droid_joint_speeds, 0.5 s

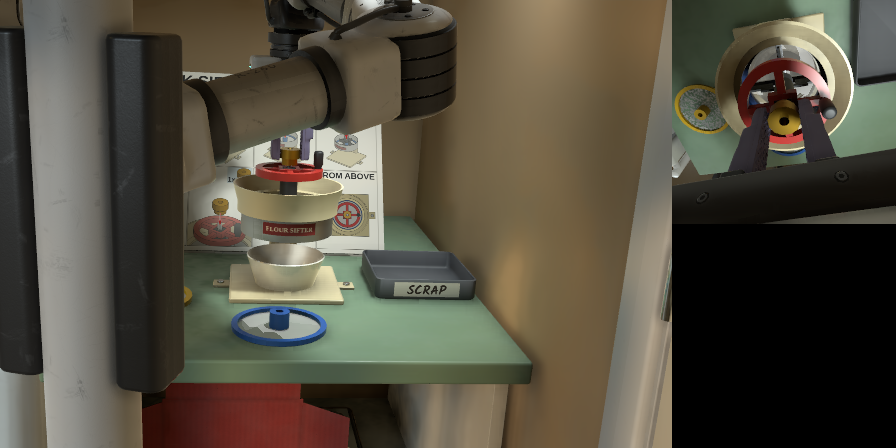R joints 51 103 -78 86 -77 102 -166, 786 -66 1051, 1 0 -100, 39 -92 0, 28. Torso joints 620. Base. Camera -232 -350 1221, 95 20 -25, 22 -97 6

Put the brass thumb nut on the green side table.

[0.01, 0.01, -0.01, 0.01, 0.01, -0.01, 0.18, 0.66, 0.000, 0.000, 0.000, 0.000]
